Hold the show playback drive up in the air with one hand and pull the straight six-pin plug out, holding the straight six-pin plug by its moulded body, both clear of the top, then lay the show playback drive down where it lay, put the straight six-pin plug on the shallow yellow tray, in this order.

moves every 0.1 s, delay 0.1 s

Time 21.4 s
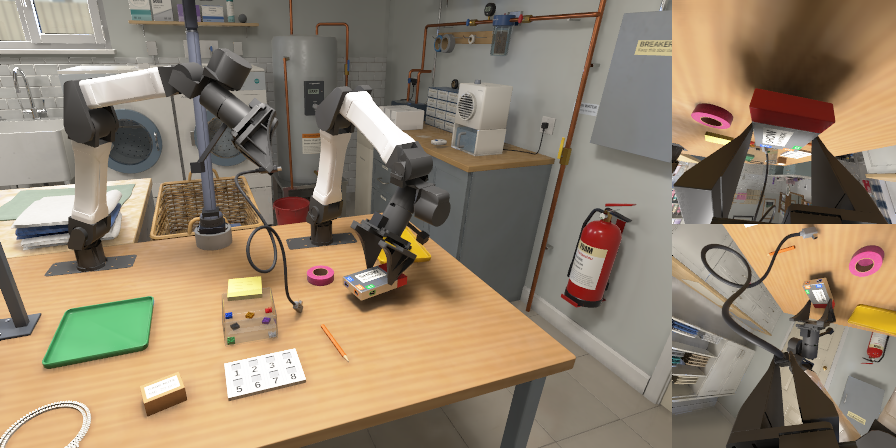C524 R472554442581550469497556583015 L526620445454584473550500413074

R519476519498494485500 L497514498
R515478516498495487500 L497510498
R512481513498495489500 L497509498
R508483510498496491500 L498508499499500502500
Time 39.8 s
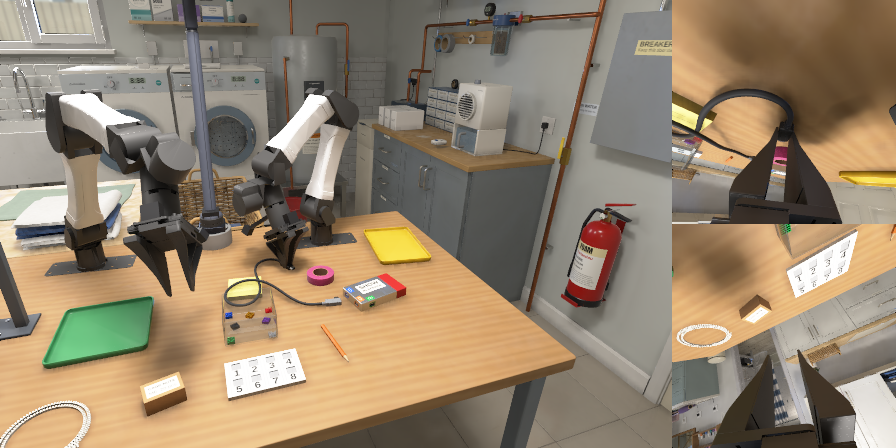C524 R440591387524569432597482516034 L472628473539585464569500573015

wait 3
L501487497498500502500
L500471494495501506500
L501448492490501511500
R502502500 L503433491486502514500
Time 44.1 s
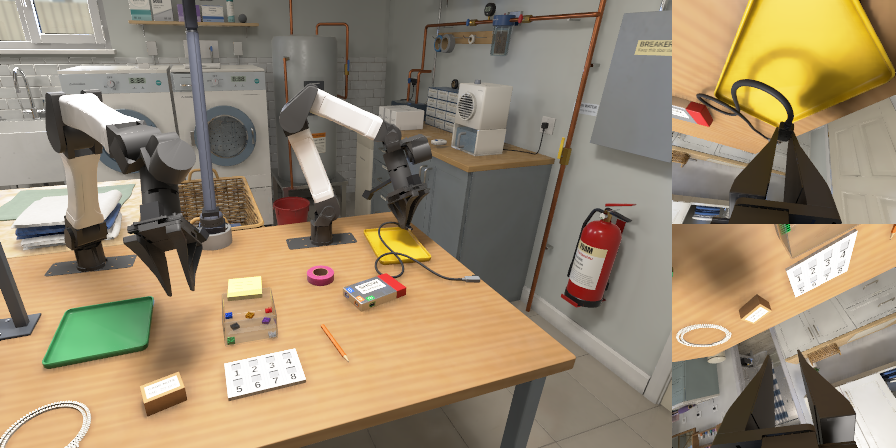C524 R440591387524569432597482516034 L548616505531586460579500562015

L499502502
hold
L499502502
L499505505500497499500
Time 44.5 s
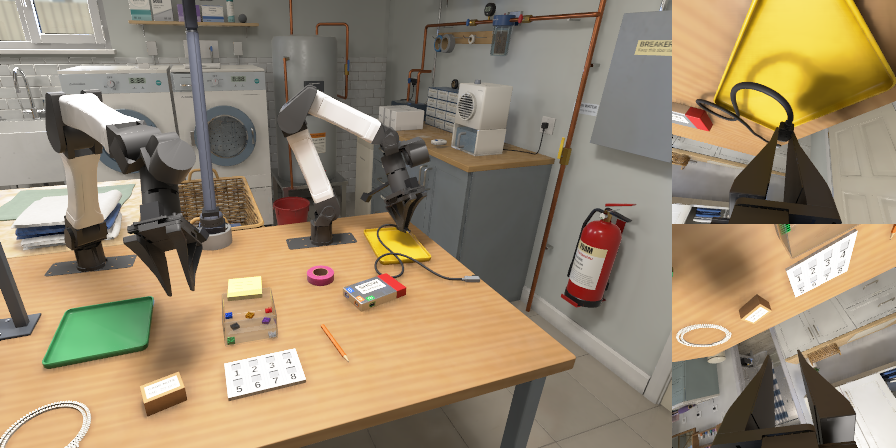C524 R440591387524569432597482516034 L548617505531586461579500562015

L498510507500494499500
L496516508500492499500
L494521506499491499500
L494524505499492500500
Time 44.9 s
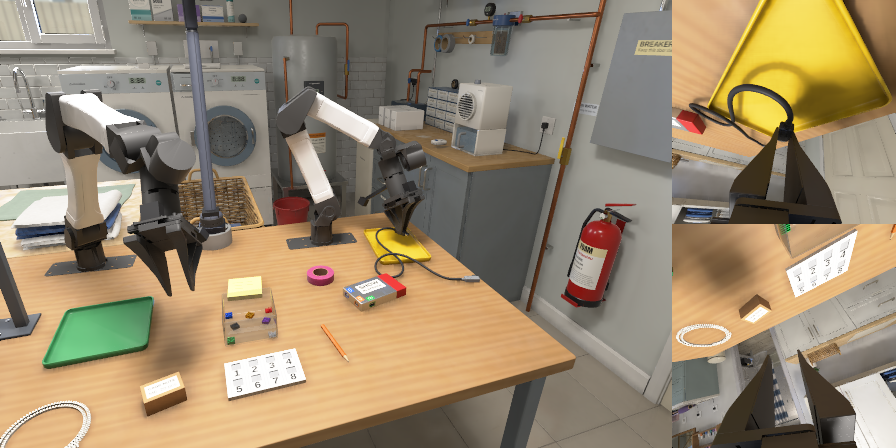C524 R440591387524569432597482516034 L547621507535586462574499567015

L495524504500495501500
L497519503500497501500
L497515503
L497510502
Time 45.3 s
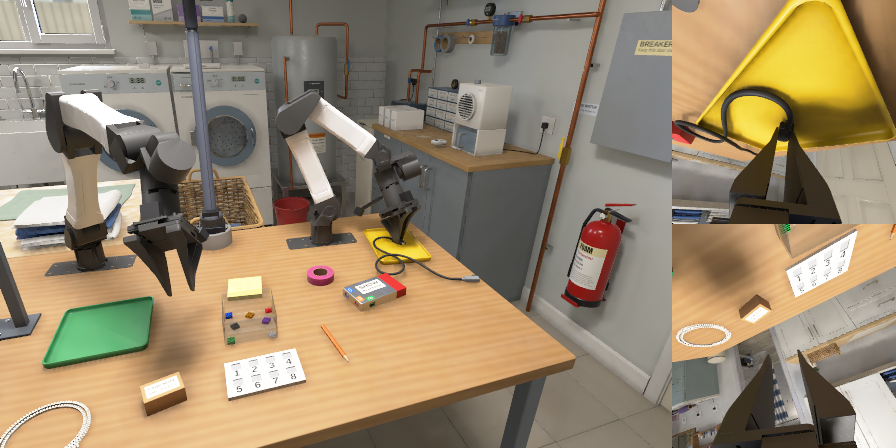C524 R440591387524569432597482516034 L545628508537586463571500571015

hold
hold
L496507502501499502523
hold
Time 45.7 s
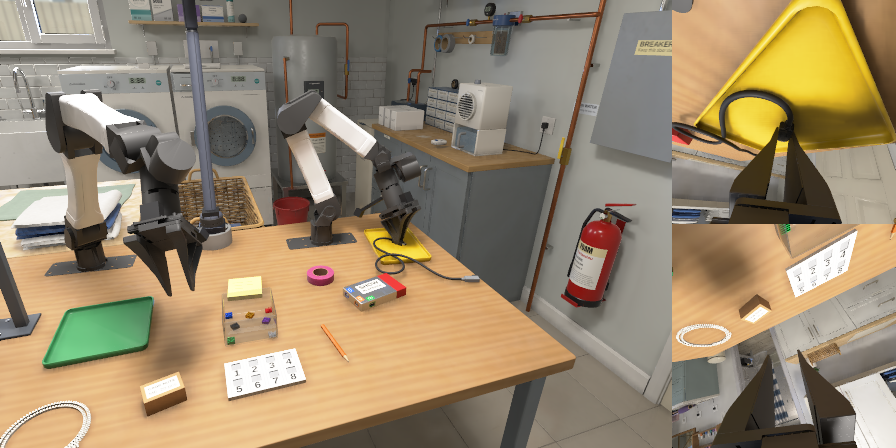C524 R440591387524569432597482516034 L546628508537585463571500571017

hold
hold
L496505503
L498492503501499501500
L500476504501499500500
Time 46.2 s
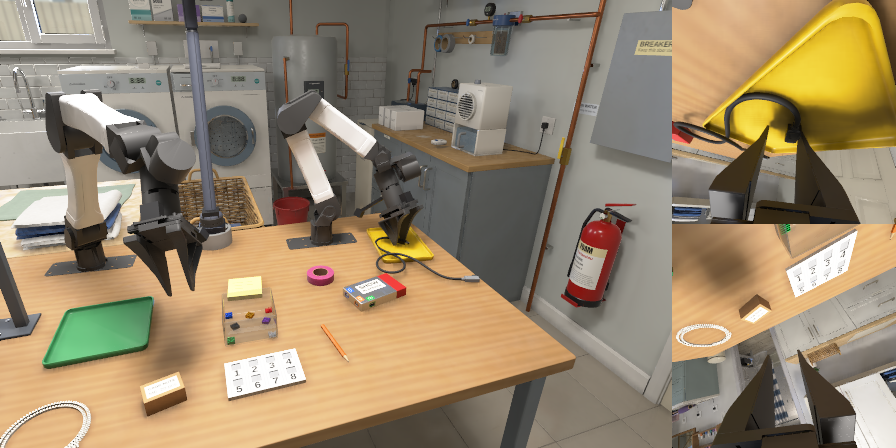C524 R440591387524569432597482516034 L546628507537585463571500571038

L503456504501499499500
L507443505501500497500
L507440507500500498500
L506444508500500500500
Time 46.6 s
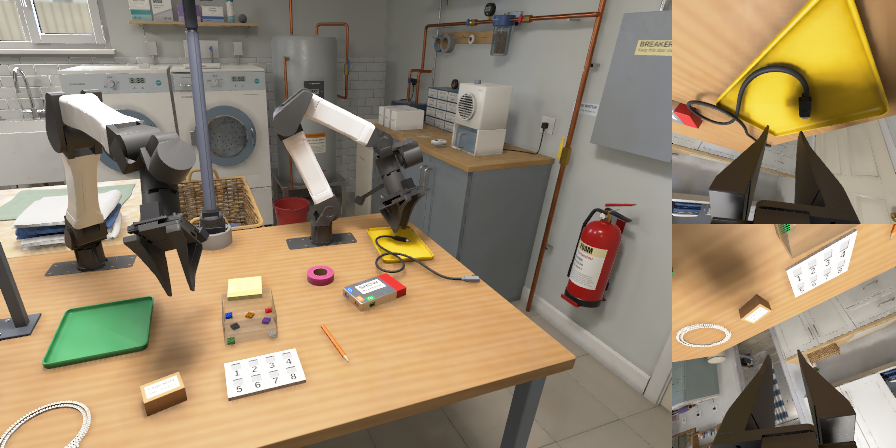C524 R440591387524569432597482516034 L547613508537585463570500571038

L505455507
L504469505
L502483503499501501500
hold
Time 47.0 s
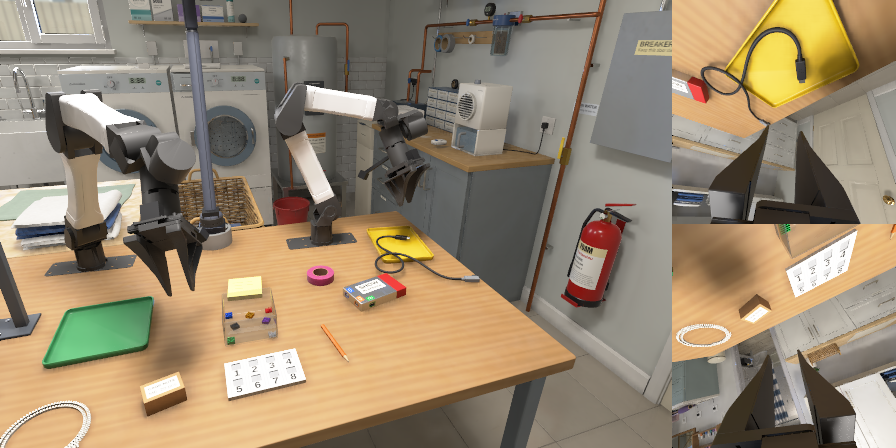C524 R440591387524569432597482517034 L548598511537585464570500572038

L501496500
hold
hold
hold
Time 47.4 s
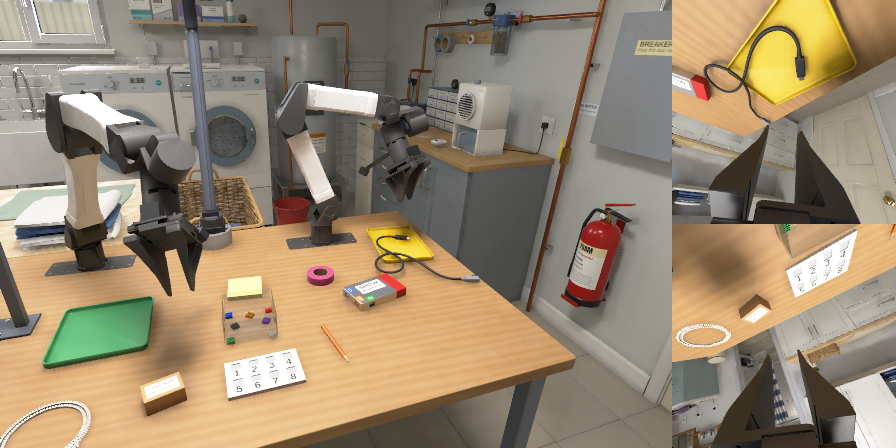C524 R440591387524569432597482516034 L548597511537586463570501571038

hold
hold
hold
hold
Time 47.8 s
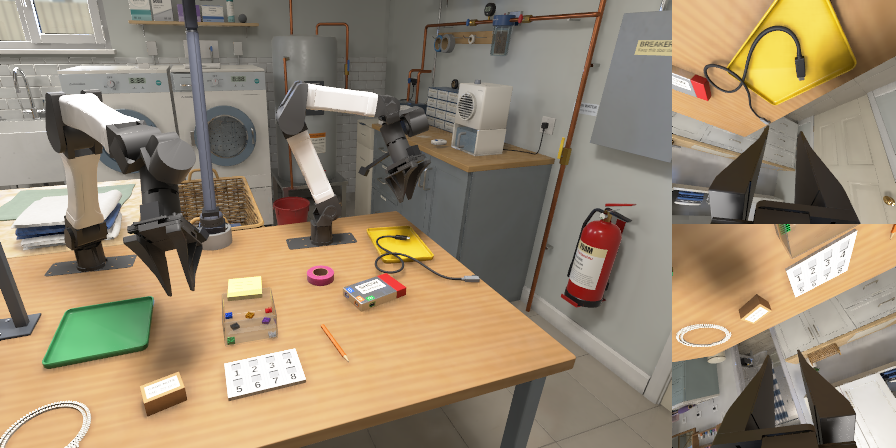C524 R440591387524569432597482516034 L548597511537586463570501571038

hold
hold
hold
hold
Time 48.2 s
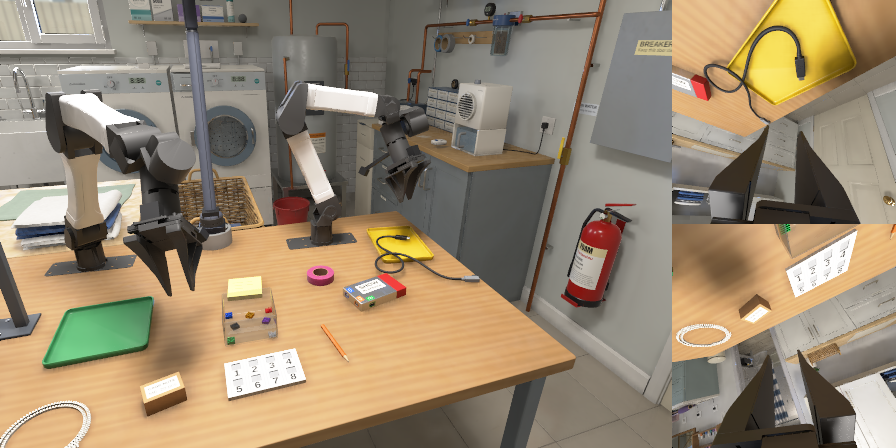C524 R440591387524569432597482516034 L548597511537586463570501571038

done
